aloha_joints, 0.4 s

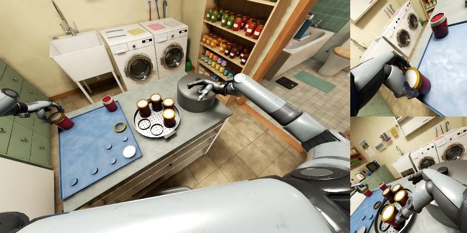R joints 20 62 -23 98 122 -42 12, 585 -186 203, -16 89 -42, 98 18 0, 96, tips 17 -13 122, 29 106 123, 6 107 125, -13 40 67. L joints 44 75 -53 54 113 -45 -40, 610 600 110, 0 2 -100, -97 26 0, 64, tips 17 -6 124, 27 -85 125, 6 -87 125, -14 -42 56. Torso joints 737. Camera 121 -11 643, 58 -9 -81, -15 -99 0
[0.760, 1.309, -0.926, 0.945, 1.979, -0.789, -0.701, 0.67, 0.017, -0.006, 0.124, 0.027, -0.085, 0.125, 0.006, -0.087, 0.125, -0.014, -0.042, 0.056, 0.357, 1.091, -0.399, 1.716, 2.133, -0.733, 0.201, 1.00, 0.017, -0.013, 0.122, 0.029, 0.106, 0.123, 0.006, 0.107, 0.125, -0.013, 0.040, 0.067, 0.737]

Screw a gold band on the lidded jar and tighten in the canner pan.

[0.778, 1.247, -0.865, 0.823, 2.018, -0.903, -0.898, 0.52, 0.019, -0.035, 0.121, 0.026, -0.072, 0.124, 0.006, -0.071, 0.122, -0.013, -0.042, 0.057, 0.359, 1.090, -0.400, 1.715, 2.132, -0.734, 0.202, 1.00, 0.017, -0.013, 0.122, 0.029, 0.106, 0.124, 0.006, 0.107, 0.124, -0.013, 0.040, 0.067, 0.737]
